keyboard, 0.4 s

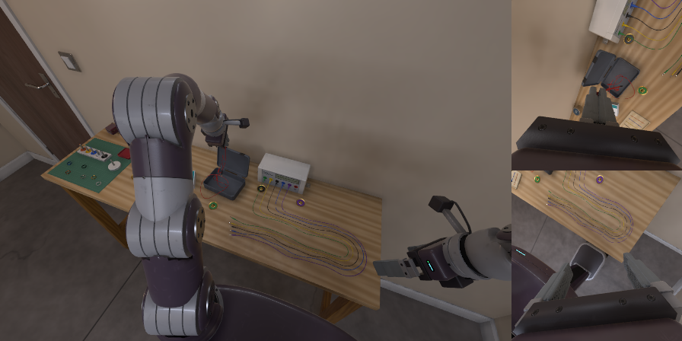R 306 487 181, -24 93 29, 93 13 35, 94. L -108 516 600, 9 87 48, -14 49 -86, 5. Base. Head 21 48. Camera 807, 0 74 67, 100 0 0

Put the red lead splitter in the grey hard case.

L> d3 r91 s6 i8 q3 l1 x5
